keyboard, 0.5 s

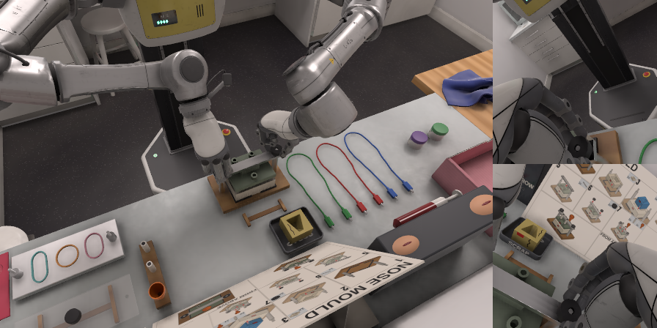R -56 603 426, 3 100 0, 37 -1 -93, 21, tips 15 31 134, 26 69 136, 6 68 135, -11 46 60. L 82 603 490, -1 100 -1, 74 0 -67, 22, tips 15 -30 134, 26 -67 136, 7 -69 136, -11 -47 60. Base. Camera 716, 1 81 59, 100 -1 0

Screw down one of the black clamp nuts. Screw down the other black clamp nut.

R> d1 r1 e4 z4 thumb 0 -11 1 index 1 6 1 middle 0 5 1 L> d1 s1 e4 z4 thumb 0 12 2 index 1 -7 1 middle 0 -6 1
